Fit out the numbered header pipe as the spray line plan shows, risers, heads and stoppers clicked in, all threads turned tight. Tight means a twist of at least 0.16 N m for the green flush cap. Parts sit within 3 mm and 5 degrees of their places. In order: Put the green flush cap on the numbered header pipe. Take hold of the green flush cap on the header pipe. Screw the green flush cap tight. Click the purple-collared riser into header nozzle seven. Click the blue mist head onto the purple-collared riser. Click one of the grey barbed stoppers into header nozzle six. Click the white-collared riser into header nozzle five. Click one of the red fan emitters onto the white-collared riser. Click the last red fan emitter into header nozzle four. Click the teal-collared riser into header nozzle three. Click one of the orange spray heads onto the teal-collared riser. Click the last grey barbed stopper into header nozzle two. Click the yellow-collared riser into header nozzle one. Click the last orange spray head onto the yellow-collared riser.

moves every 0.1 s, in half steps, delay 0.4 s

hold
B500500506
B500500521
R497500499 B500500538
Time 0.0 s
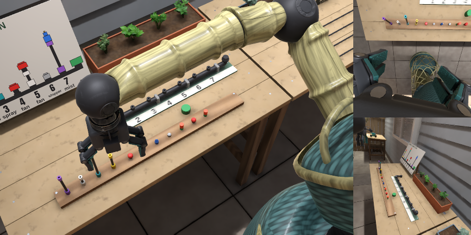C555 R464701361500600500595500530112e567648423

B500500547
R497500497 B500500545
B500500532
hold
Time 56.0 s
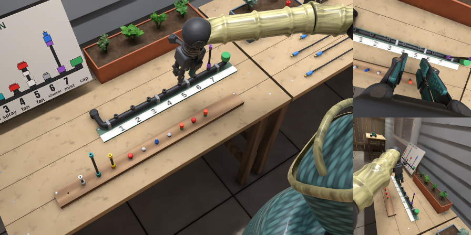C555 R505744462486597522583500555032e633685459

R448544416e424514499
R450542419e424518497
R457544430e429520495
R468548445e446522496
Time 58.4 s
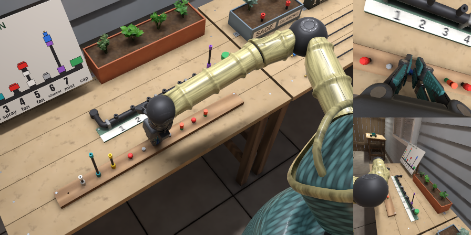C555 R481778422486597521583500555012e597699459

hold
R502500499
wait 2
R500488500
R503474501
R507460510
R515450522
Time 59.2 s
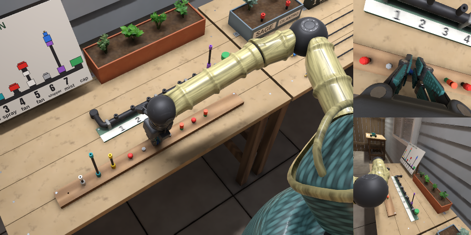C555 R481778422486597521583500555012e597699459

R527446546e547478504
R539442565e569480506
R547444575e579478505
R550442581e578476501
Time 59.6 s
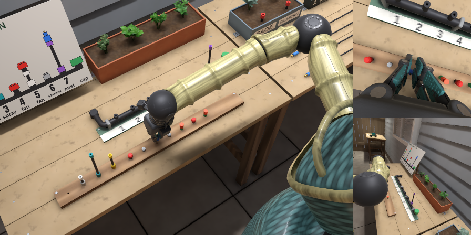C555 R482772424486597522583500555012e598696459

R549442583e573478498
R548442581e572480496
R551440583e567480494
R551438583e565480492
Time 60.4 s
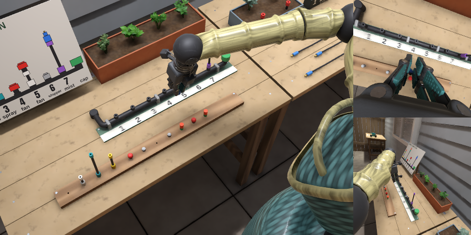C555 R501747456485597521583500556012e627686459

R552452586e543494491
R553462588
R552478586
R551492583
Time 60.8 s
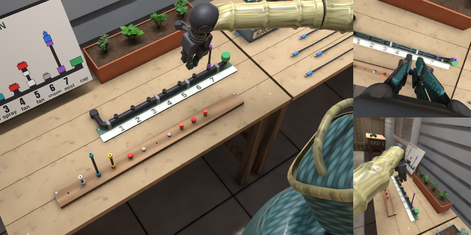C555 R512735474485597521583500556012e640683457

R542508567
R531520551
R517530528
R505532511
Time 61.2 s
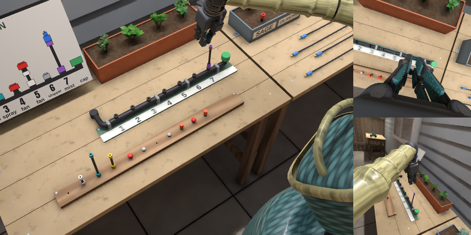C555 R524728493486597521583500556012e649682456

R501520502
R500506500
hold
hold
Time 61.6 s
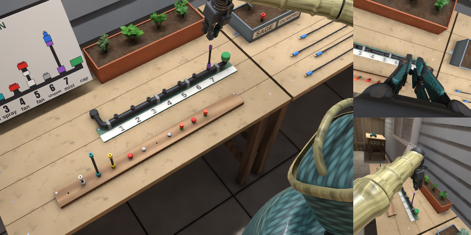C555 R529733502486597521583500555012e653685455

R497508499
R496518499e499512503
R496520499e497514503
R497516499e499512503
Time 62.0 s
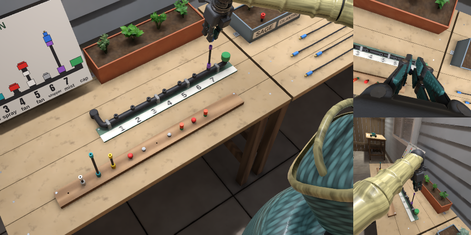C555 R530735502486597522583500555012e653686455

R497512499
R499510498
R502510499
R502508499
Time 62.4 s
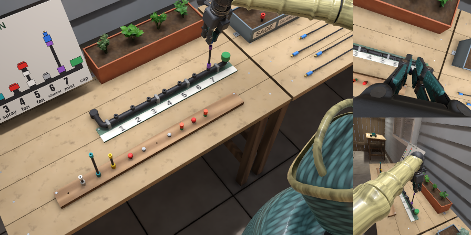C555 R529738503486597522583500555012e653688456

R500506500
R500504500
R500502500
R500502500
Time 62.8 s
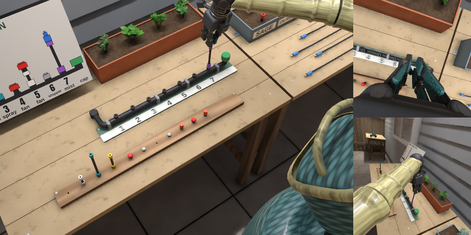C555 R529740502486597521583500555012e653689456

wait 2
R498508501
R498512501
R499516503
R499520503
hold
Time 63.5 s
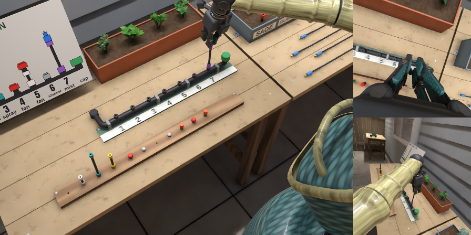C555 R529741502486597521583500555012e653689456

hold
R501510502
R500504500
R500498500
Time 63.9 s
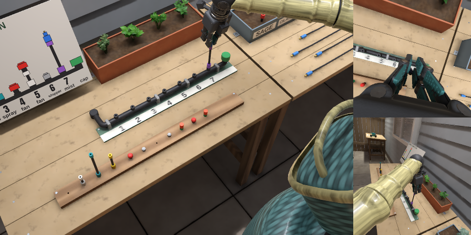C555 R529741502486597521583500555012e653689456

R500494500
hold
hold
R499492498500500500520
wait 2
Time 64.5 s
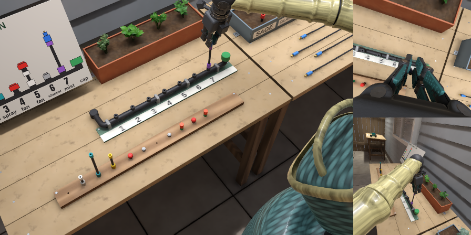C555 R529741503486597521583500555012e653689456

R500502500
R500492500
R499472498
R493458490
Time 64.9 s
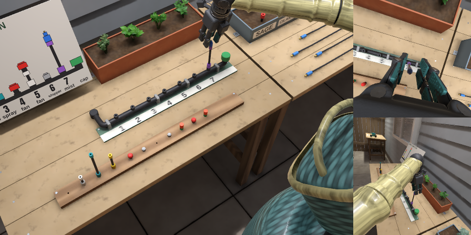C555 R529740503486597521583500555033e653689456

R488458476
R478470457
R468484437e484492503
R458502421
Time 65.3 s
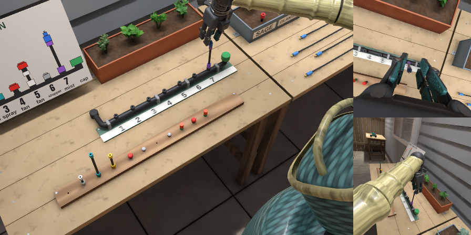C555 R529736503486597521583500555033e653687456

R452520412
R451532411
R453540410
R454544412e461512510
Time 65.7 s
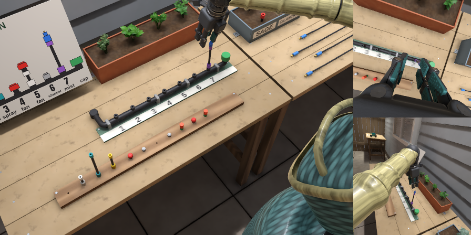C555 R524731492486597521583500555032e651684455

R454548414e453516511
R454552414e449514510
R456552413e450514509
R457552415e442514508
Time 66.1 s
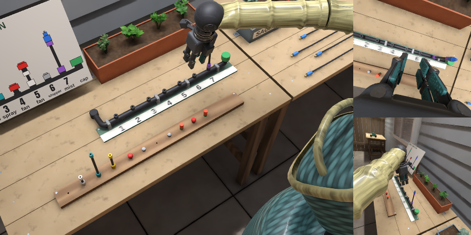C555 R514739473486597522583500555032e644683457

R456552413e437514507
R454552414e433518506
R455550416
R462554426
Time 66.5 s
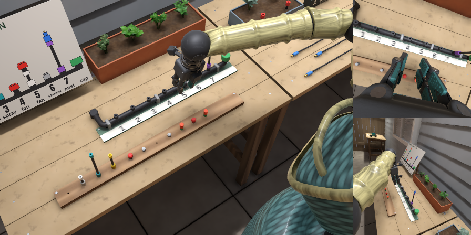C555 R505750454486597522583500555032e633686459

R471562442
R482566464e461536502
R490562482e478536503
R496552493e490532503
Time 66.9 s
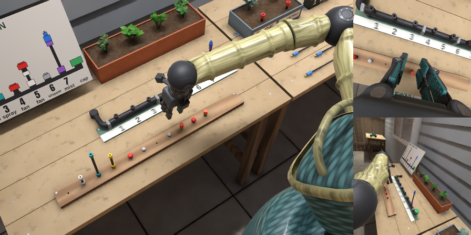C555 R495761436486597522583500555032e619690460

R499536496e494522502
R499520498e501514502
R500508500
hold
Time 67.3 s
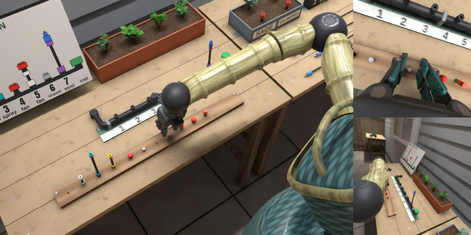C555 R492774429486597521583500555032e610696461

hold
R502500499
hold
hold
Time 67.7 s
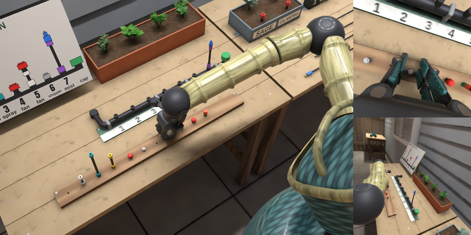C555 R492778429486597521583500555032e610699461

R501500502
hold
hold
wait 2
R499500498500500500468
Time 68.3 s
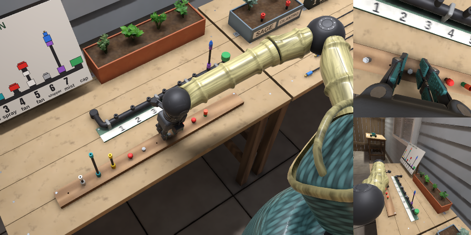C555 R492778429486597521583500555032e610699461

hold
hold
hold
hold
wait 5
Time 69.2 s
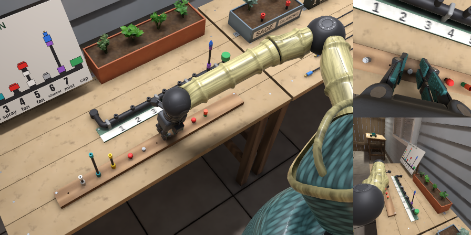C555 R492778429486597521583500555032e610699461

hold
hold
R497498499
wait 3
R500488500
R500474500
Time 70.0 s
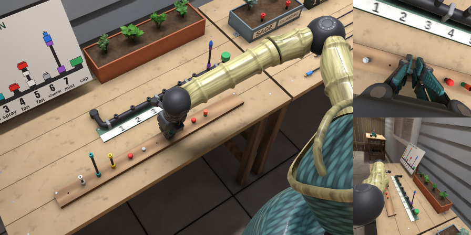C555 R492778429486597521583500555012e610699461

R501458504
R503448510
R510446526e525478499
R516454545
R525470568
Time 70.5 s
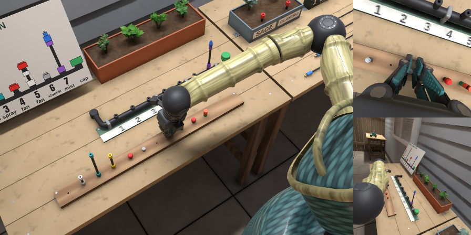C555 R492776429485597521583500555012e610697461

R531478585
R534480594
R537480597e554504498
R540480601502500499500
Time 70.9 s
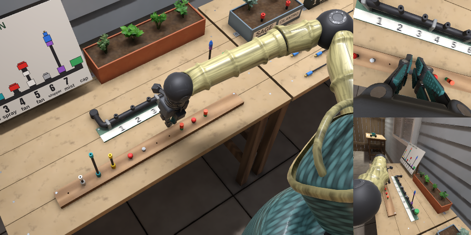C555 R494765435486597521583500555012e615693461

R541482603
R538482601
R537484599
R535490592e530508497
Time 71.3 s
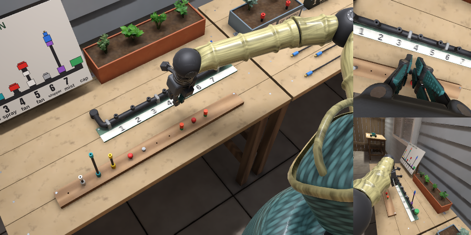C555 R501761454486597521583500555012e628692460

R533498584e525514499
R525512568
R517522549
R510530526
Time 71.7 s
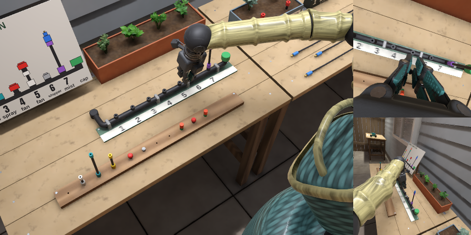C555 R509757476486597521583500556012e637691459

R503530510
R500520500
hold
hold
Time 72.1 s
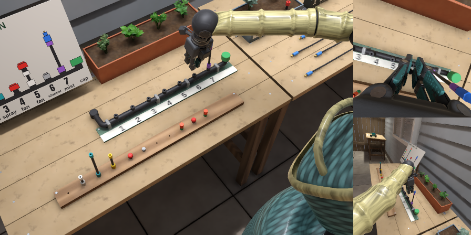C555 R515759491486597521583500556012e641694459

hold
R498508501
R498518501
R500520500
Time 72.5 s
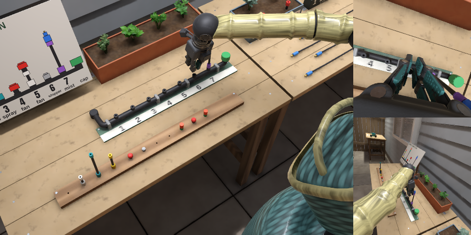C555 R515763493486597522583500556012e642696459

R500516500
R499510498
R502510499
R502510499
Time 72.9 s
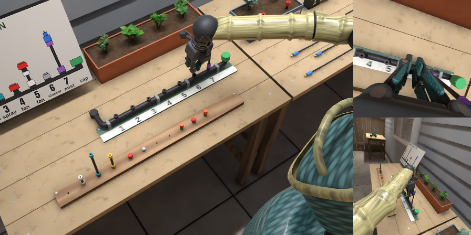C555 R515766493486597521583500556012e641697460

R500508500
R499508498
hold
R500504500
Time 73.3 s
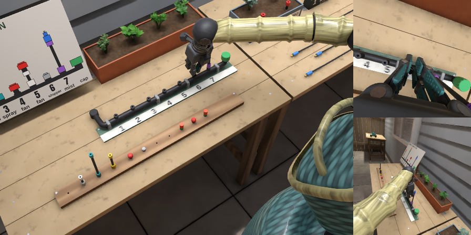C555 R515769493486597522583500556012e641698460

hold
hold
R500508500
R500514500
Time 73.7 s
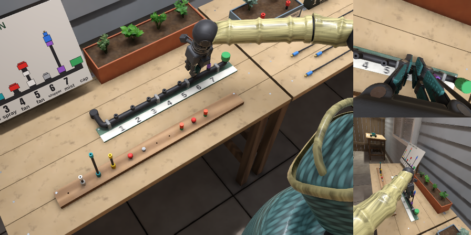C555 R515770493486597522583500556012e641699460

R500520500
R499524503e501520502
Re501520502
hold
R500512500
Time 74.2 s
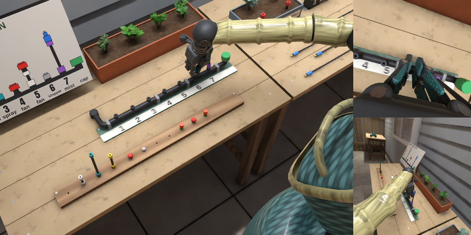C555 R515770493486597522583500555012e641699460

R500504500
R500498500
R501494497
R501492497
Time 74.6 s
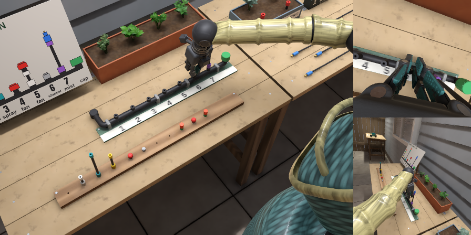C555 R515770493486597521583500555012e641700460

R502492499
hold
hold
R502492499500500500520
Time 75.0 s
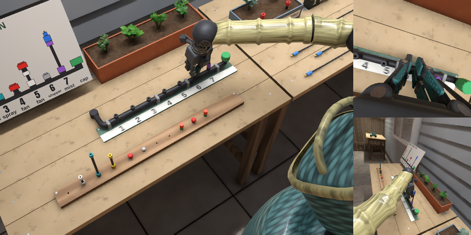C555 R515770493486597522583500556012e641700460

hold
hold
hold
R495490497
R494472495
